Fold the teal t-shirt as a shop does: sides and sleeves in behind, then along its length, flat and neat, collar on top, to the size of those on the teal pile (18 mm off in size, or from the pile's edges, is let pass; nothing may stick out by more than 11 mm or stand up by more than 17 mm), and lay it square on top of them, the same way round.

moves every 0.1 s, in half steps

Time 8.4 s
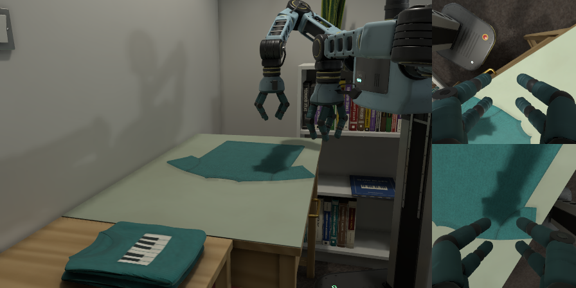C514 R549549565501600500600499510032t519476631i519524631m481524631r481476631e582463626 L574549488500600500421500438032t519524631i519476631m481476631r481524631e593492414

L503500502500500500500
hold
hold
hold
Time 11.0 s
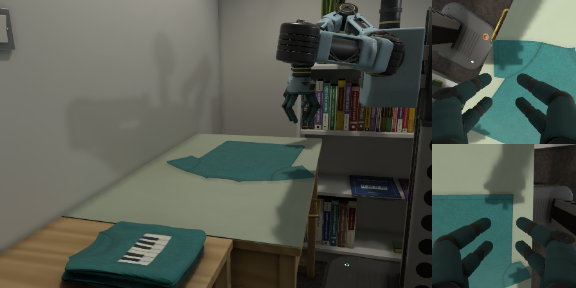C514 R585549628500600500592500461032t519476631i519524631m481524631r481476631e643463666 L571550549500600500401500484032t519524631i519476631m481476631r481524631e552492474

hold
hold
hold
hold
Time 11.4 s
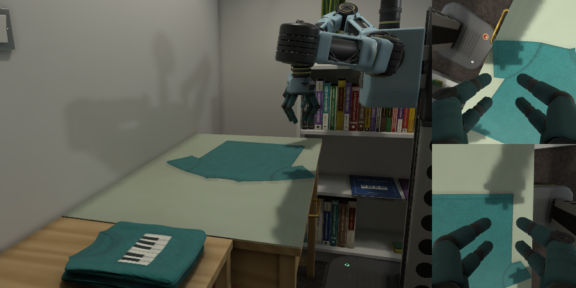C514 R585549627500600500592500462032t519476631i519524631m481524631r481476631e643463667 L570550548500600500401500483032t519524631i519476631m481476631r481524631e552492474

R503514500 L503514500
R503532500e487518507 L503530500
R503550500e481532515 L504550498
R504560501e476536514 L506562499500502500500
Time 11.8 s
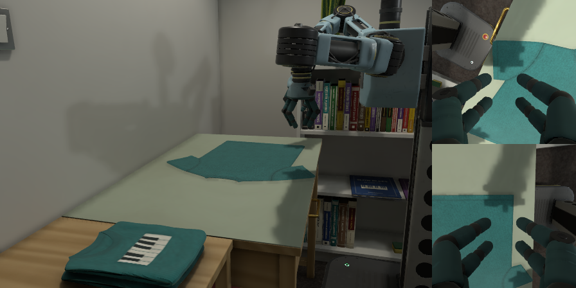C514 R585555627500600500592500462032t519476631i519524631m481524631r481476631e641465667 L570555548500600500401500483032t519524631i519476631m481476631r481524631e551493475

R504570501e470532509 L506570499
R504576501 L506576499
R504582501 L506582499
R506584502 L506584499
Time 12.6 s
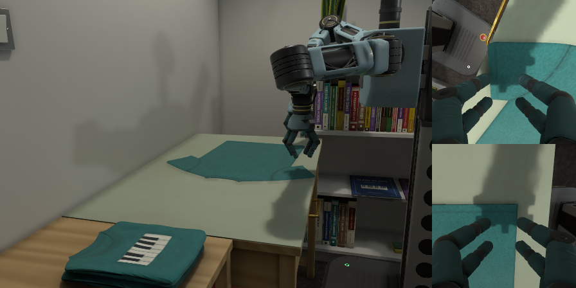C514 R586581628500600500592500462032t519476631i519524631m481524631r481476631e629475667 L572581549500600499401500485032t519524631i519476631m481476631r481524631e550505478

R504564501 L506564499e499528512
R503554500 L506554499e499522512
R503536500 L503536500e498512509
L503518500
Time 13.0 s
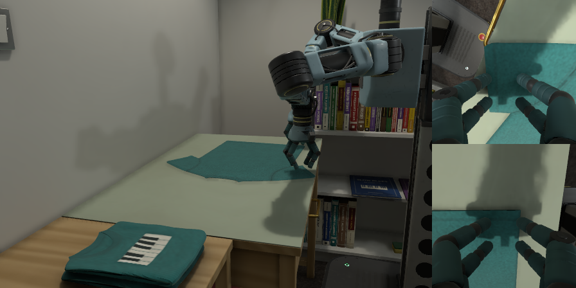C514 R586589628500600500592500462032t519476631i519524631m481524631r481476631e624479666 L572589549500600500401500486032t519524631i519476631m481476631r481524631e549509480

hold
hold
hold
hold
R502482501500502500500
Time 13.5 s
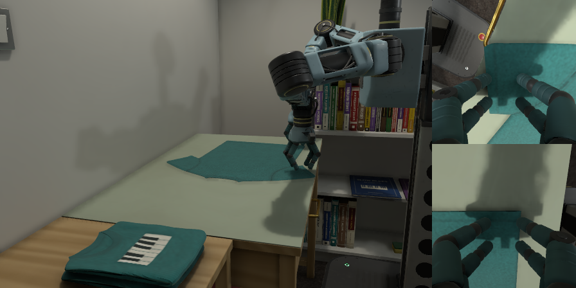C514 R586590628500600500592500462032t519476631i519524631m481524631r481476631e623480666 L572590549500600500401500486032t519524631i519476631m481476631r481524631e549510480

R503462500
R501440498e533476510
R501428498
R501420498
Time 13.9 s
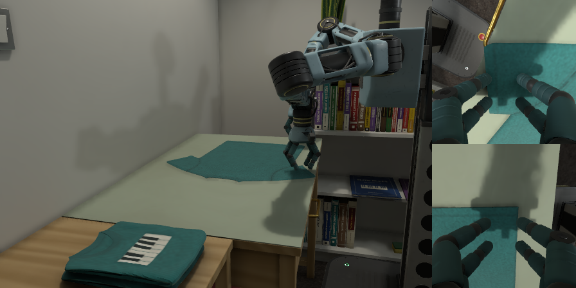C514 R586582628500600500592500461032t519476631i519524631m481524631r481476631e628476668 L572589549500600500401500486032t519524631i519476631m481476631r481524631e549509480

R501418498
R501426498
R501436498
R501456498
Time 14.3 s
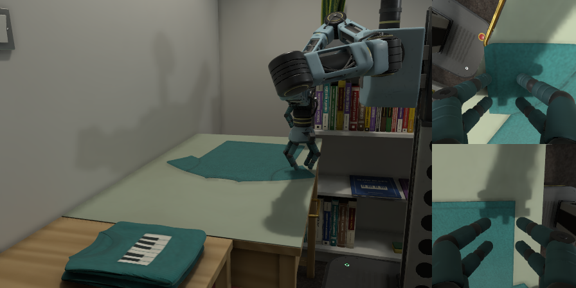C514 R586570628499600500592500461032t519476631i519524631m481524631r481476631e634471668 L572590549500600500401500486032t519524631i519476631m481476631r481524631e549509480

hold
hold
hold
hold
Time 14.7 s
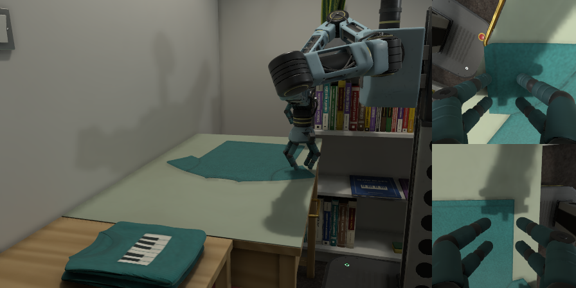C514 R586567628500600500592500461032t519476631i519524631m481524631r481476631e636470668 L572590549500600500401500486032t519524631i519476631m481476631r481524631e549509480

hold
R503500500
L503500502 B500502499
L505500504 B500504498
L505500504500498500500 B500505497
L506500505 B500505496
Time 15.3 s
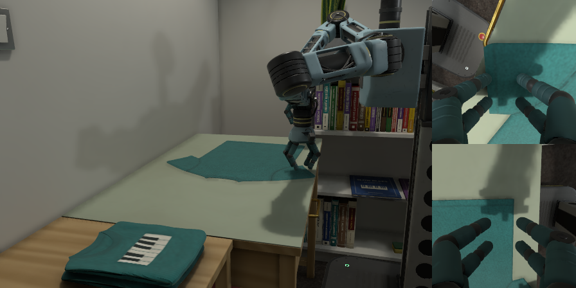C514 R586567627500600500592500460032t519476631i519524631m481524631r481476631e636470667 L572590548500600500401500486032t519524631i519476631m481476631r481524631e548510480

L508500509 B500507496
L510498510500498500500 B501508495
L511498511500496500500 B501509494
L511500511 B500510493
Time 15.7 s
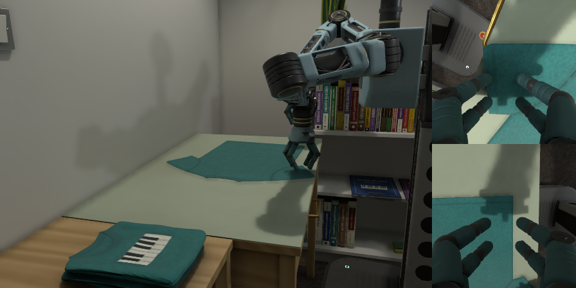C514 R586567626500600500591500459032t519476631i519524631m481524631r481476631e636470665 L572589548500600500401500486032t519524631i519476631m481476631r481524631e545510481

L513500515500496500500 B500512493
L515500517502496501500 B500513493
L515498517502496501500 B501513492
L515500519500494500500 B501514491
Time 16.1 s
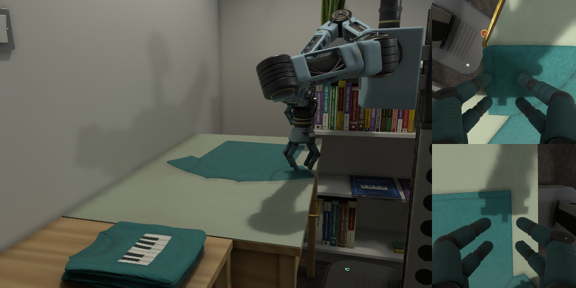C514 R585567622500600500590500457032t519476631i519524631m481524631r481476631e637470660 L572590548500600500401500486032t519524631i519476631m481476631r481524631e541511482

L517500521 B501515491
L517500521500494500500 B500515490
L520498520 B500515490
L521498522500494500500 B501516490
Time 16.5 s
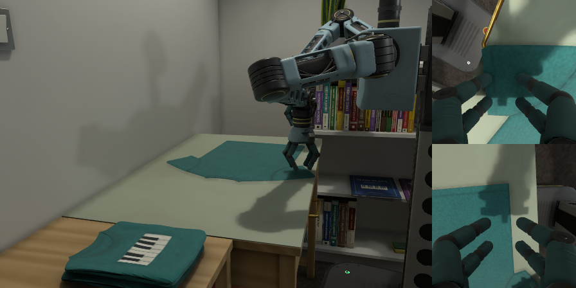C514 R585567618500600500589500454032t519476631i519524631m481524631r481476631e637470655 L572590548500600500401500486032t519524631i519476631m481476631r481524631e536513484

L520498523500494500500 B501517490
L517500524501494498500 B501517489
L520500523501494498500 B500517489
L522500524 B501518489
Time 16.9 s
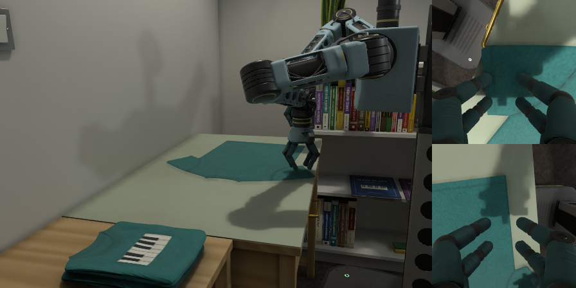C514 R584567614500600500588500452032t519476631i519524631m481524631r481476631e637470649 L571590548500600500401500486032t519524631i519476631m481476631r481524631e531514487

L522498524502494501500 B501518489
L520498523502494501500 B501517489
L518500522500494500500e504504534 B500516490
L520500523500494500500e504502534 B500516490
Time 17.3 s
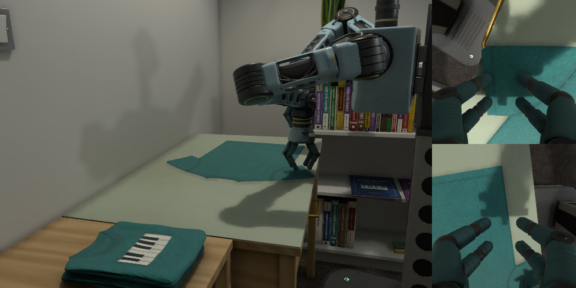C514 R583567609500600500586500449032t519476631i519524631m481524631r481476631e637470643 L571590548500600500401500486032t519524631i519476631m481476631r481524631e527516489

L520500523500494500500 B501516490
L518498522 B501516490
L517500521500496500500 B501515490
L515500519500496500500 B500514491
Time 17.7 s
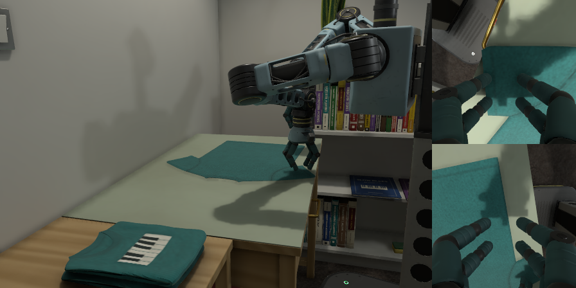C514 R581567605500600500584500446032t519476631i519524631m481524631r481476631e637470637 L571590548500600500401500486032t519524631i519476631m481476631r481524631e523516492

L516498518500496500500 B500513492
L516498518502494501500 B500513492
L515498517 B501512492
L513500515501496498500 B501511493
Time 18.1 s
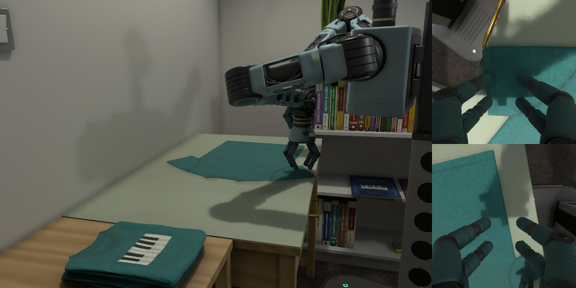C514 R581567602500600500583500444032t519476631i519524631m481524631r481476631e637470632 L572589548499600500401499486032t519524631i519476631m481476631r481524631e521517494

L510500513 B500510494
L511500511500498500500 B500508495
L511498509502498501500 B500507496
L509498507 B500506496
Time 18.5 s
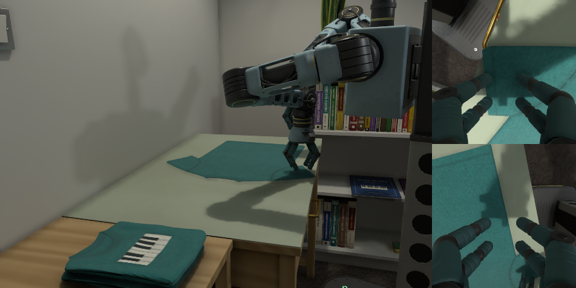C514 R580567600500600500582500443032t519476631i519524631m481524631r481476631e637470629 L572590548500600500401500486032t519524631i519476631m481476631r481524631e519518495

L507500508500498500500 B500505497
B500504498
L503500502500498500500
hold
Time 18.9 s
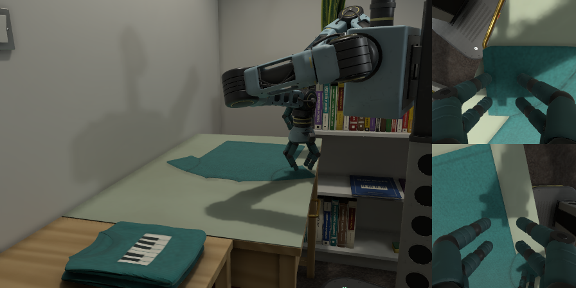C514 R580567599500600500582500442032t519476631i519524631m481524631r481476631e637470628 L572590548500600500401500486032t519524631i519476631m481476631r481524631e519518496

hold
hold
hold
hold
R501498498
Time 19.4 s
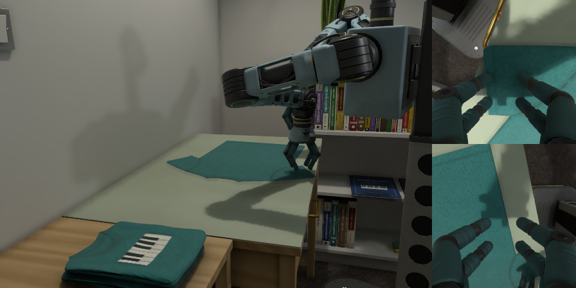C514 R580567599500600500582500442032t519476631i519524631m481524631r481476631e637470628 L572590548500600500401500485032t519524631i519476631m481476631r481524631e519518496

R503496510502502501500
R506492528504506501500
R512486553509512502500e531490499
R521478577513518503500e548486497
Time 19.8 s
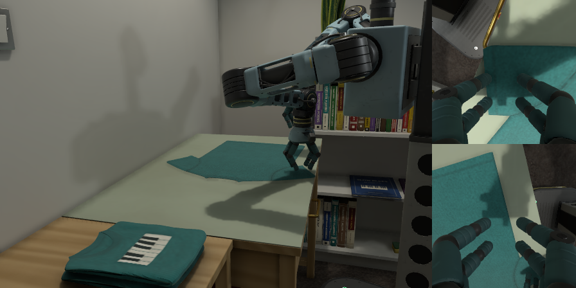C514 R581566604499600503580502439032t519476631i519524631m481524631r481476631e640470628 L572590548500600500401500485032t519524631i519476631m481476631r481524631e519518496

R531472597515524504500e566486496
R544466613516528505500e582490496
R556464623515534504500e596498494
R569466623513536505500e606508491
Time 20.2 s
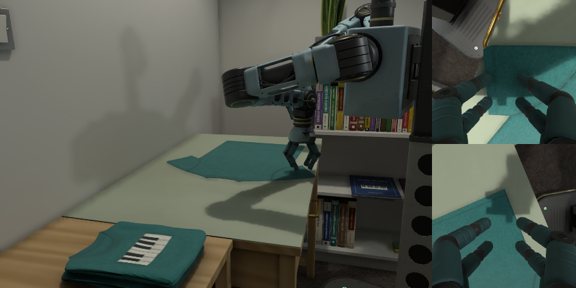C514 R587561623497599510569509428032t519476631i519524631m481524631r481476631e653468627 L572590548500600500401500485032t519524631i519476631m481476631r481524631e519518496

R578472614509538505500e611524491
R583482598504538505500e613540489
R581498578497534508500e607560490
R571516553491528508500e596578491
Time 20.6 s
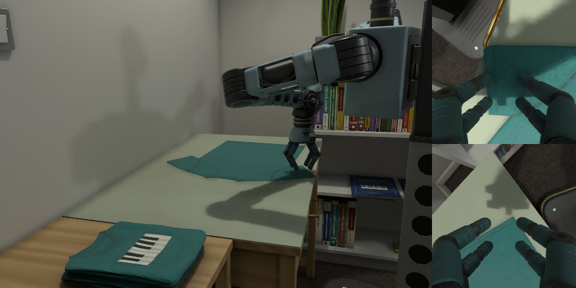C514 R600558639495599512552512416032t519476631i519524631m481524631r481476631e672474626 L572590548500600500401500485032t519524631i519476631m481476631r481524631e519518496

R551532522485520509500e579596496
R526546495480510510500e557610501
R498552470475498509500e527622511
R471556449475486509500e501624518
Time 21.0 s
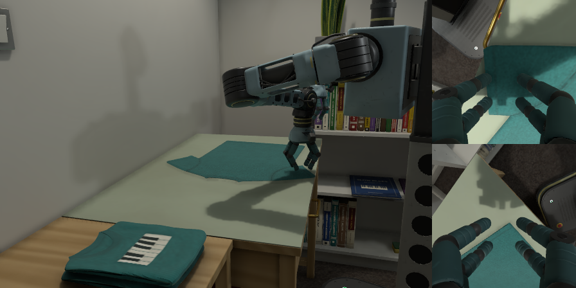C514 R604565639490599500547505412032t519476631i519524631m481524631r481476631e683490625 L572590548500600500401500485032t519524631i519476631m481476631r481524631e519518496

R446552433478476506500e473622525
R429542422482466504500e448610528
R420530417489458501500e429590529
R417520418496452499500e413562531
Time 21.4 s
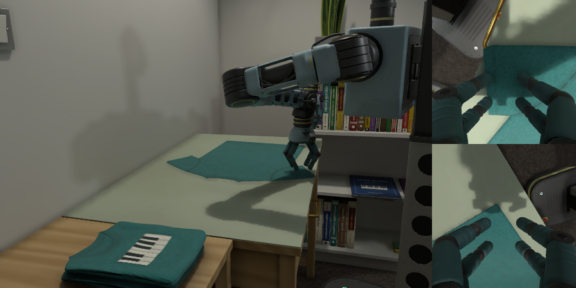C514 R593573627489599488563498422032t519476631i519524631m481524631r481476631e677508629 L572590548500600500401500485032t519524631i519476631m481476631r481524631e519518496

R421510423501450498500e407540529
R428502433508452496500e403520526
R439496445512454494500e412504522
R450494456515458494500e415492518
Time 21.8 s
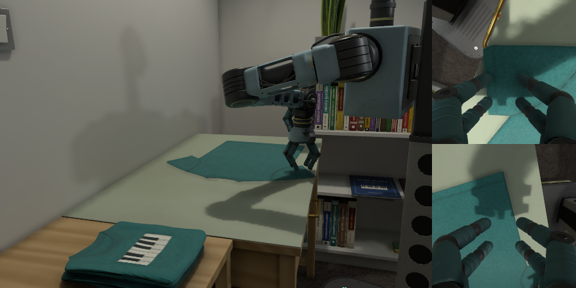C514 R582573616495599490581498441032t519476631i519524631m481524631r481476631e662513633 L572590548500600500401500485032t519524631i519476631m481476631r481524631e519518496

R460492466516464492500e426488513
R470490477516470492500e441486510
R478490486515476494500e452486506
R487492490511484496500e469488504
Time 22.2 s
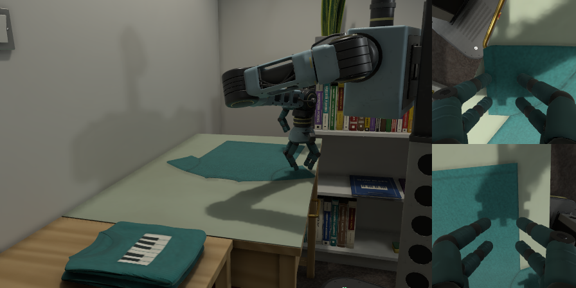C514 R577572613500600498590499455032t519476631i519524631m481524631r481476631e651511635 L572590548500600500401500485032t519524631i519476631m481476631r481524631e519518496

R492496494507490498500e480490502
hold
hold
hold
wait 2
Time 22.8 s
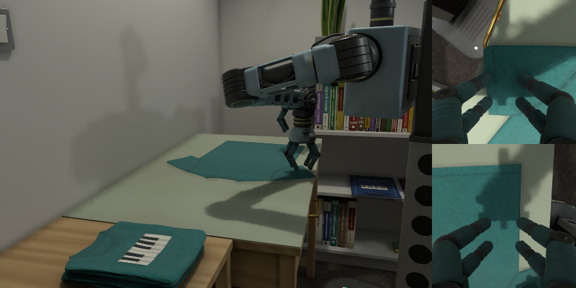C514 R576572613500600500591500458032t519476631i519524631m481524631r481476631e649510635 L572590548500600500401500485032t519524631i519476631m481476631r481524631e519518496

hold
R500498497
hold
R501498496
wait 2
R500498497
hold
R502500501
R512506514 L501500498
R521512532 L501502498
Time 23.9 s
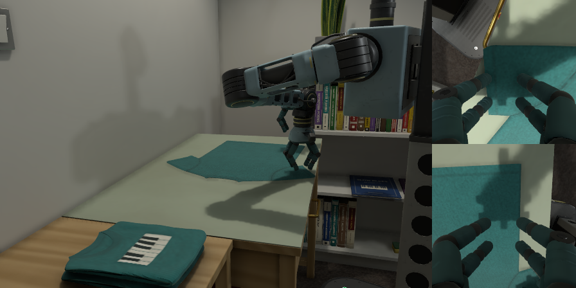C514 R577572613500600500591500458032t519476631i519524631m481524631r481476631e649510635 L572590548500600500401500485032t519524631i519476631m481476631r481524631e519518496

R532522547500498500500
R537532554 L501504498
R538544555 L501504498
R535552550502498501500 L501506498
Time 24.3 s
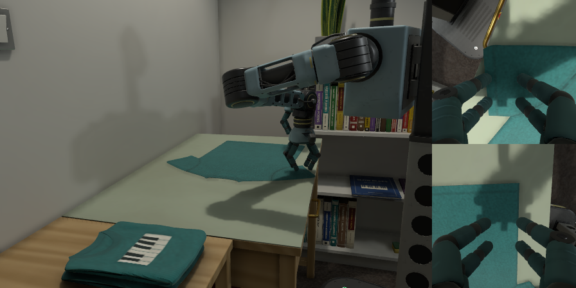C514 R582577621500600499591499459032t519476631i519524631m481524631r481476631e656510635 L572590548500600500401500485032t519524631i519476631m481476631r481524631e519519496

R528558539502496501500 L501506498
R521560529
R514560518 L501504498
R507552511 L501504498
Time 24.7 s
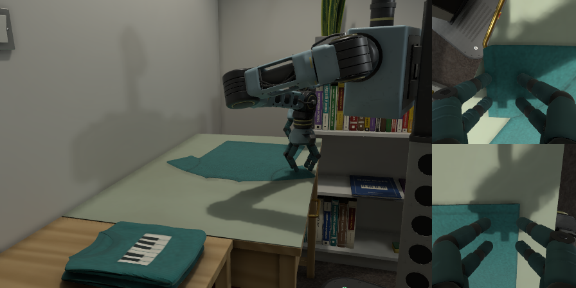C514 R585587627500600500592500460032t519476631i519524631m481524631r481476631e659511634 L572591548500600500401500485032t519524631i519476631m481476631r481524631e519519496

R505538504500498500500 L500506497
R503524500 L500506497
R501516498 L500508497
R501510498 L501510498
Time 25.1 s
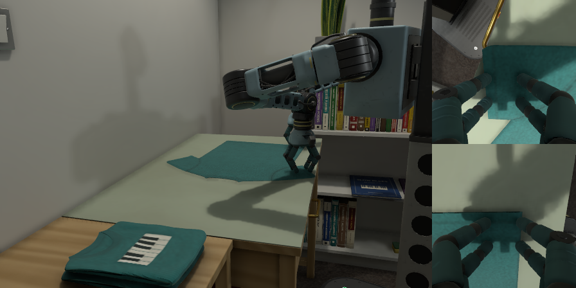C514 R586592628500600500592500461032t519476631i519524631m481524631r481476631e658513634 L572592548500600500401500485032t519524631i519476631m481476631r481524631e519520496

R501508498 L501510498
R501508498 L501508498
hold
hold
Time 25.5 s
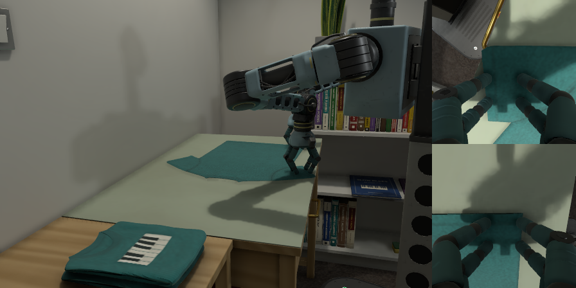C514 R586593628500600500592500461032t519476631i519524631m481524631r481476631e658513634 L572593548500600500401500485032t519524631i519476631m481476631r481524631e520520496

Rt500500501 Li500499501m500499501r500500501
hold
Rr500499500 L500504497r500499501
hold
R498502499t500505500i500495500m500495500r500505500 L498504499t500496500i500504500m500505500r500494500
R496502499 L497504498i500505500
R494502501t500506500i500495500m500495500 L492504497t500496500r500494499
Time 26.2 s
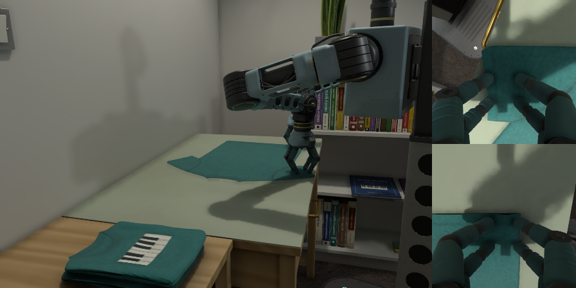C514 R585593628500600500592500461024t519480631i519520631m481520631r481480631e658514634 L572593548500600500401500485026t519521631i519479631m481480631r481521631e520520496

R494502501t500505500i500495500m500495500r500505500 L492504497t500496500i500505500m500505500r500494500
R494502501t500505500i500495500m500495500r500505500 L491502495t500496500i500504500m500505500r500495500
R494502501t500505500i500495500m500495500r500505500 L490502497t500496500i500504500r500495500
R494502501t500505500i500495500m500495500r500505500 L490504497t500496500i500504500m500504500r500495500
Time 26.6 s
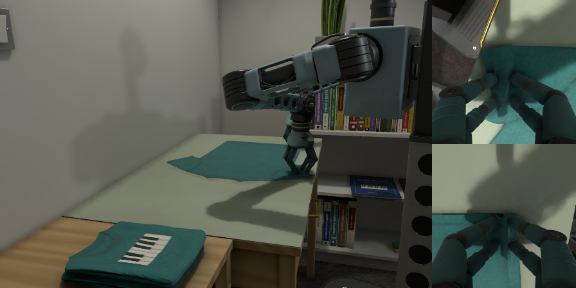C514 R584593629500600500592500461013t519485631i519515631m481515631r481485631e657514634 L571593548500600500401500485017t519516631i519484631m481484631r481515631e519520495

R494502501t500505500i500495500m500495500r500505500 L491504498t500496500i500504500m500504500r500495500
R494502501t500505500i500495500m500495500r500504500 L492502497t500496500i500504500m500504500r500495500
R494502501t500505500i500495500m500495500r500504500 L492502497t500496500i500504500m500504500r500495500
R494502501t500505500i500495500m500495500r500504500 L492502497t500496500i500504500m500504500r500495500
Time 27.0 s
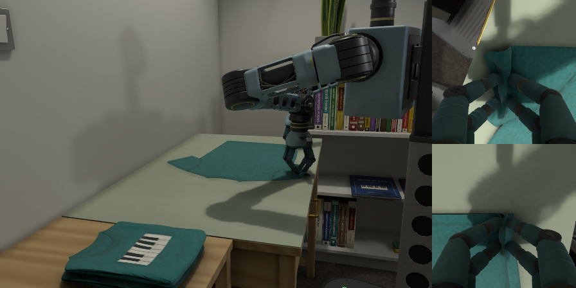C514 R583593629500600500592500461004t519491631i519511632m481510631r481489631e656514634 L569593548500600500401500485008t519511631i519488631m481488631r481510631e519520494

R494502501t500505500i500494500m500494500r500504500 L492504497t500496500i500504500m500504500r500495500
R494502501t500506500i500493499m500494500r500505500 L494504498t500496500i500499500m500504500r500495500
Rt500501499i500497499m500493499r500506500 Lt500496500m500499500r500494500
Rm500492498r500507499 Lt500496500r500494500
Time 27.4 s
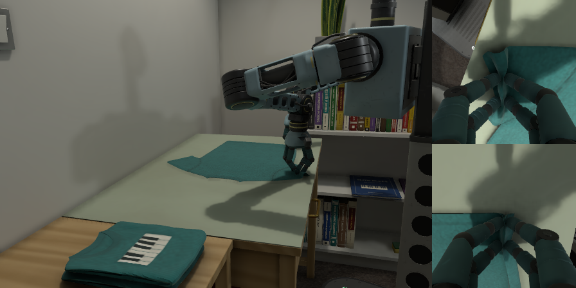C514 R583593629500600500592500461002t519492632i519511633m481508633r481491632e655514634 L569593548499600500401500485004t519507631i519487631m481488631r481507632e518519493

Rm500496498r500505499 Lt500495500r500498499
Rt500513495i500480491m500480490r500517491 Lt500495500
Rt500523488i500467479m500466478r500531479 L501504498t500495500
R501504498t500529482i500459468m500457466r500540468 Lt500495497i500509497m500510497r500489496
Rt500529481m500458466 Lt500485490i500525487m500525487r500474485
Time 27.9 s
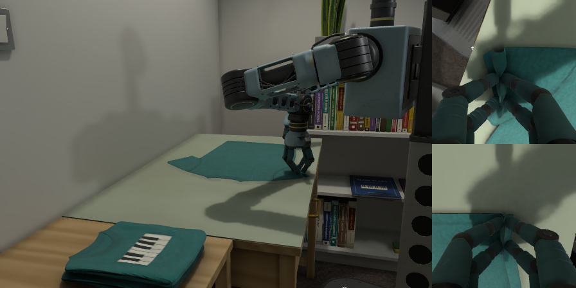C514 R582593629500600500592500461000t519493631i519509632m481508633r481492632e655514634 L568593548500600500401500485001t519503631i519486631m481488631r481505631e518519493

Lt500477483i500538475m500537475r500463472
Lt500475482i500540472m500539471r500461468
Li500539473m500539472
R501502498 L498502499
R500498500 L496490499500504500500
R497492500 L492476501500510500500
R496486502 L488466503501514498500
